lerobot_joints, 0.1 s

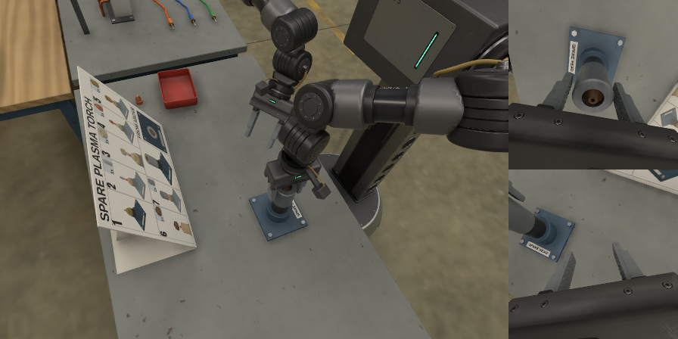R joints 94 13 -97 117 -72 -35 -18, 529 -8 975, 53 29 -80, 48 -88 0, 58. L joints 115 15 -127 95 -58 21 -111, 556 161 974, 0 0 -100, 99 -17 0, 60. Torso joints 737. Camera 849 409 1629, -33 -43 -84, -86 50 8
{"right_j1.pos": 94.4, "right_j2.pos": 12.7, "right_j3.pos": -97.1, "right_j4.pos": 116.8, "right_j5.pos": -71.8, "right_j6.pos": -34.6, "right_j7.pos": -18.0, "right_grip.pos": 52, "left_j1.pos": 114.6, "left_j2.pos": 14.5, "left_j3.pos": -127.4, "left_j4.pos": 94.8, "left_j5.pos": -57.5, "left_j6.pos": 21.0, "left_j7.pos": -111.1, "left_grip.pos": 55, "t1.pos": 736.8}

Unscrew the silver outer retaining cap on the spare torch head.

{"right_j1.pos": 94.3, "right_j2.pos": 12.7, "right_j3.pos": -97.1, "right_j4.pos": 116.7, "right_j5.pos": -71.8, "right_j6.pos": -34.7, "right_j7.pos": -18.1, "right_grip.pos": 53, "left_j1.pos": 114.7, "left_j2.pos": 14.5, "left_j3.pos": -127.8, "left_j4.pos": 94.9, "left_j5.pos": -57.1, "left_j6.pos": 21.0, "left_j7.pos": -138.5, "left_grip.pos": 55, "t1.pos": 738.0}
